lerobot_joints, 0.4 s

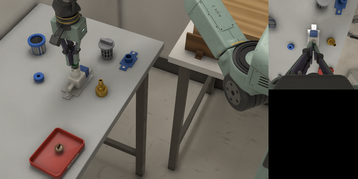R joints 35 113 -80 92 -66 98 -37, 719 129 961, 0 0 -100, -99 -12 0, 3. Torso joints 575. Camera 107 800 1820, 34 -57 -75, -86 -52 0
{"j1.pos": 35.3, "j2.pos": 113.1, "j3.pos": -80.1, "j4.pos": 91.6, "j5.pos": -66.4, "j6.pos": 98.4, "j7.pos": -37.0, "grip.pos": 2, "t1.pos": 575.1}

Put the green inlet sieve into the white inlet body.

{"j1.pos": 35.5, "j2.pos": 112.4, "j3.pos": -80.7, "j4.pos": 92.5, "j5.pos": -67.1, "j6.pos": 97.5, "j7.pos": -36.7, "grip.pos": 0, "t1.pos": 575.1}
